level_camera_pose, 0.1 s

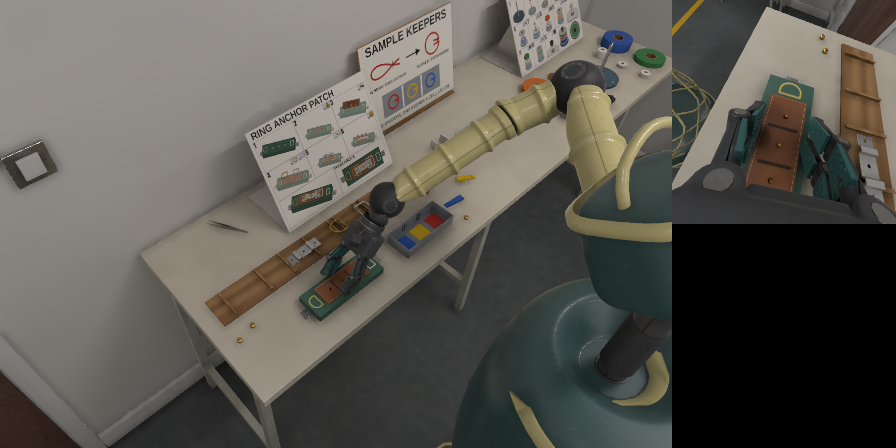R 5 1091 771, -49 76 -43, -67 -1 74, 57. Camera 1943, 0 75 66, 100 0 0
R501773443451576457433499574057

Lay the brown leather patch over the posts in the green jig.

R501773443451576457433499574072
